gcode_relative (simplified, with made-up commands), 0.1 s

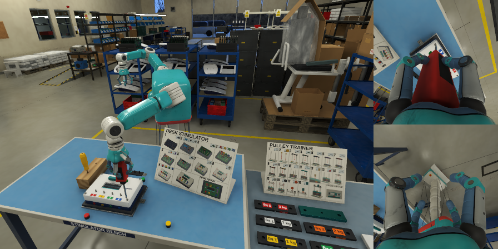R 359 -360 322, -1 0 -100, -100 -1 1, 72, tips 0 -43 123, 43 0 123, 0 43 123, -43 0 123. L 269 722 233, 1 0 -100, 18 98 0, 35, tips 0 24 121, 24 0 122, 0 -24 122, -24 0 122. Base. Camera 82 1439 800, -12 -88 -45, -99 15 -2

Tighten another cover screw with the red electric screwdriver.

T1 G91 G1 X0.0 Y0.0 Z0.0 A0.0 B0.0 C0.0 S71.9
T2 G91 G1 X-0.9 Y0.1 Z-3.0 A0.0 B0.0 C0.0 S20.1
